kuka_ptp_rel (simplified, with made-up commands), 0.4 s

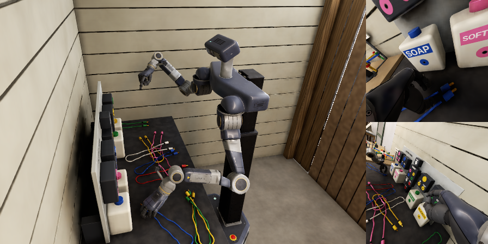R joints 82 69 -38 80 105 -103 -35, 407 -428 333, 12 32 -94, 76 58 30, 0, tips 33 78 94, 29 110 121, 6 41 64, -10 38 59, -22 37 54. L joints 84 32 -86 99 14 -63 45, 500 339 22, 14 -13 -98, -86 -51 -5, 24, tips 14 -28 124, 24 -66 125, 6 -67 125, -10 -40 66, -21 -39 60. Torso joints 605. Base. Camera 567 1184 1014, -22 -83 -51, -97 24 2

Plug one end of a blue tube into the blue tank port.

L: PTP_REL {A1 0.31, A2 -0.58, A3 -0.43, A4 -0.91, A5 -0.49, A6 1.09, A7 -0.20}
L: GRIP(24.1)
L: SET_thumb({thumb_x 0.4, thumb_y 1.1, thumb_z 0.5})
